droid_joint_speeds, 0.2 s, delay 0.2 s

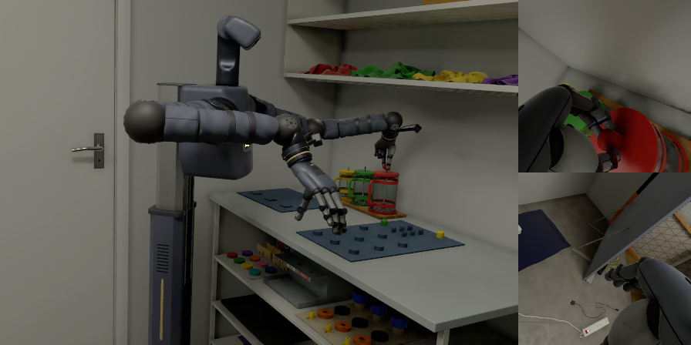R joints 68 101 -68 133 -121 72 -111, 399 -441 240, 0 0 -100, 87 -50 0, 96, tips 15 -12 123, 21 106 124, 4 106 125, -13 107 122, -28 104 102. L joints 65 52 -43 54 24 -101 85, 567 639 207, 0 1 -100, 16 -99 0, 18, tips 15 -31 124, 24 -65 125, 6 -64 124, -10 -40 61, -21 -40 55. Torso joints 722. Base. Camera 496 -1617 565, -20 96 -19, 98 21 5

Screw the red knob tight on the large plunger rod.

[-0.01, -0.02, 0.00, -0.03, 0.00, 0.00, -0.01, 0.00, 0.000, 0.000, 0.000, 0.000, 0.000, 0.000, 0.000, 0.000, 0.000, 0.000, 0.000, 0.000, 0.000, 0.000, 0.000, -0.44, 0.50, 0.19, 0.57, 0.66, 0.88, -1.27, 0.96, 0.000, 0.000, 0.000, 0.000, 0.000, 0.000, 0.000, 0.000, 0.000, 0.000, -0.005, -0.013, -0.002, -0.005, -0.010, 0.000, 0.000, 0.000, 0.00]
